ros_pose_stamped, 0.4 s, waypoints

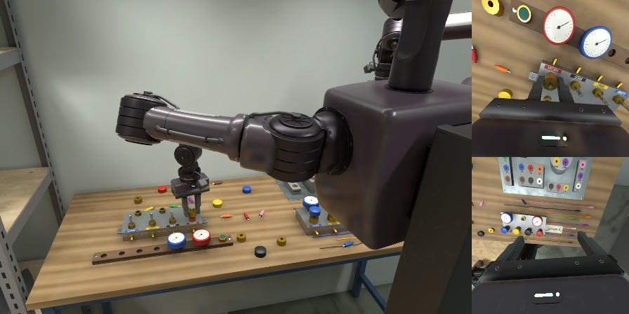R 405 -314 344, 0 0 -100, 0 -100 0, 110. L 495 310 69, 0 0 -100, -9 100 0, 29. Base. Camera -369 511 673, 84 -34 -42, -38 -93 1
right_pose: {position: {x: 0.4052, y: -0.3138, z: 0.3439}, orientation: {x: -1.000, y: 0.000, z: 0.001, w: 0.001}}
right_gripper: {position: 0.1100}
left_pose: {position: {x: 0.4949, y: 0.3103, z: 0.0693}, orientation: {x: 0.044, y: -0.999, z: 0.000, w: 0.001}}
left_gripper: {position: 0.0285}
base: {forward: 0.0000, left: 0.0000, turn_left: 0.000}

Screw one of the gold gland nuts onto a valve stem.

left_pose: {position: {x: 0.4955, y: 0.3101, z: 0.0560}, orientation: {x: 0.041, y: -0.999, z: 0.000, w: -0.001}}
left_gripper: {position: 0.0226}
base: {forward: 0.0000, left: -0.0003, turn_left: 0.000}
